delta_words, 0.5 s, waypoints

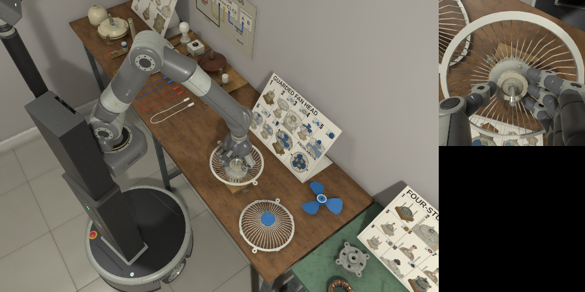R 73 1254 844, 0 100 0, -81 0 59, 53, tips 0 -38 176, 30 33 178, 0 38 178, -30 33 178. Base. Camera 1388, 0 80 60, 100 0 0

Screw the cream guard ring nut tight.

R left 1 cw 23 close 17t500513497i500494499m500489498r500493499
